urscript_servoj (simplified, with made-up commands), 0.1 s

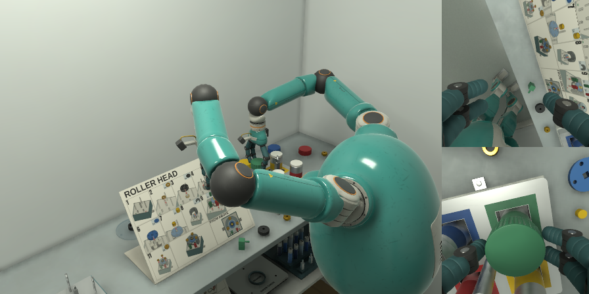R joints 101 69 -83 110 -79 82 -88, 439 -201 135, 0 -1 -100, 87 -50 0, 54, tips 0 -37 146, 12 35 146, -12 35 147. L joints 128 85 -83 109 -58 103 10, 376 266 342, 0 1 -100, 72 -69 0, 56, tips 0 37 145, 12 -36 146, -12 -36 146. Torso joints 472. Base. Camera -178 1151 979, 44 -77 -46, -88 -48 -4
right: servoj([1.7618, 1.2026, -1.4483, 1.9252, -1.3846, 1.4367, -1.5372])
right: rq_move(145)
right: set_thumb([0.000, -0.037, 0.146])
right: set_index([0.012, 0.035, 0.146])
right: set_middle([-0.012, 0.035, 0.147])
left: servoj([2.2307, 1.4819, -1.4571, 1.8959, -1.0087, 1.7965, 0.1693])
left: rq_move(141)
left: set_thumb([0.000, 0.037, 0.145])
left: set_index([0.012, -0.036, 0.146])
left: set_middle([-0.012, -0.036, 0.146])
set_torso([0.472])
set_base([0.000, 0.000, 0.0000])

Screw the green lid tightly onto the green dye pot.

right: servoj([1.7651, 1.2049, -1.4525, 1.9256, -1.3814, 1.4344, -1.3272])
right: rq_move(151)
right: set_thumb([0.000, -0.038, 0.146])
right: set_index([0.012, 0.031, 0.146])
right: set_middle([-0.012, 0.030, 0.147])
left: set_thumb([0.000, 0.038, 0.145])
set_base([0.000, 0.000, -0.0001])
